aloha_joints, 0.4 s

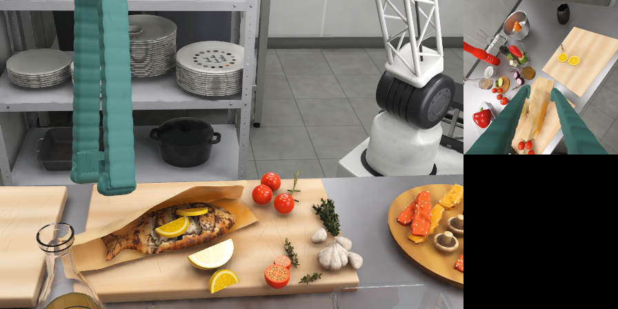R joints 13 23 77 24 65 -3, 1014 -61 132, 34 30 -89, -23 -89 -39, 79. Torso joints 190. Camera 1387 453 573, -65 -52 -55, -64 77 4
[0.223, 0.405, 1.344, 0.420, 1.140, -0.052, 0.41, 0.190]

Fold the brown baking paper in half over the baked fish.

[0.253, 0.407, 1.440, 0.526, 1.017, 0.055, 0.29, 0.190]
